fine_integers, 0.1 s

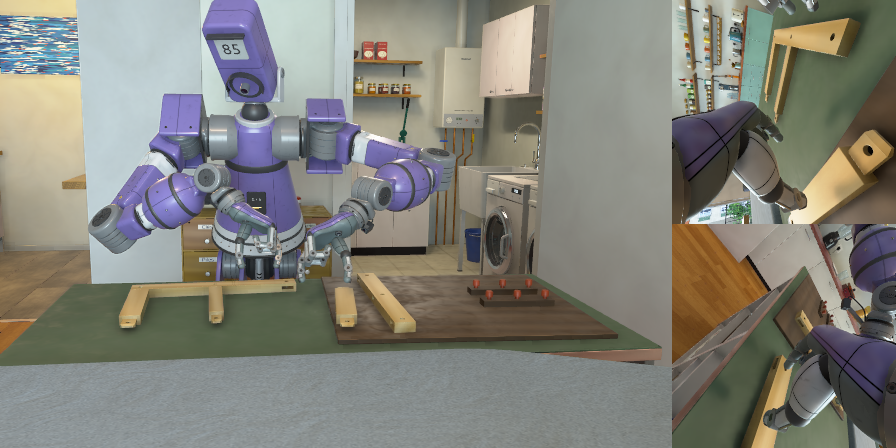R 387 21 915, 40 2 -92, -5 100 0, 42, tips 15 8 124, 15 86 125, 7 43 74, -10 40 66. L 562 158 927, 67 -2 -74, 2 100 -1, 51, tips 15 -2 124, 15 -92 125, 6 -44 74, -10 -40 66. Base. Camera 1775 82 1243, -98 8 -17, 8 100 1
38708,2100,91536,-677,27281,80,4160,1495,789,12431,1481,8561,12529,655,4338,7421,-986,4030,6603,56203,15785,92721,139,24083,-204,5096,1513,-168,12426,1493,-9167,12530,617,-4361,7417,-1027,-4045,6630,0,0,0

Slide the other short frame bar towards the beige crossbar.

37623,4185,91438,-1003,27193,223,4146,1493,829,12433,1477,8555,12531,657,4337,7411,-987,4058,6627,58415,18380,91960,481,23472,-273,5144,1485,-131,12476,1485,-9219,12526,619,-4373,7392,-1026,-4044,6602,-4,-16,0
